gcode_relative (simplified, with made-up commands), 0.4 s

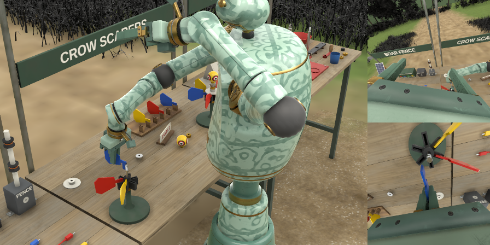R 478 19 189, 15 -11 -98, 56 83 -1, 3. L 348 256 736, 84 -45 -32, -55 -73 -42, 110. Base. Camera 197 1505 1221, 2 -86 -51, -100 -2 0

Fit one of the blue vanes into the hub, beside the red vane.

T1 G91 G1 X4.5 Y10.9 Z0.4 A-1.6 B-2.1 C0.5 S0.0
